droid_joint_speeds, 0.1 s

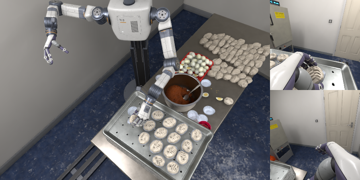R joints 62 101 -41 123 -92 43 -106, 497 -367 526, 44 60 -67, 87 -48 14, 96, tips 15 -12 123, 21 106 124, 4 106 125, -13 107 122, -28 104 102. L joints 42 16 -23 76 42 -52 32, 735 95 247, 18 -63 -76, -98 -9 -16, 53, tips 15 -13 124, 21 -80 126, 4 -81 126, -12 -76 122, -28 -77 109. Torso joints 855. Base. Camera 1223 289 1330, -54 -16 -83, -14 98 -10

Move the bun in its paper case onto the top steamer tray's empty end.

[0.00, -0.02, 0.01, 0.01, -0.03, 0.02, 0.03, 0.00, 0.000, 0.000, 0.000, 0.000, 0.000, 0.000, 0.000, 0.000, 0.000, 0.000, 0.000, 0.000, 0.000, 0.000, 0.000, 0.00, -0.24, -0.44, -0.05, -1.10, 0.15, 1.21, 0.48, 0.000, 0.000, 0.000, 0.000, 0.000, 0.000, 0.000, 0.000, 0.000, 0.000, 0.000, 0.000, 0.000, 0.000, 0.000, 0.002, 0.000, 0.000, 0.00]
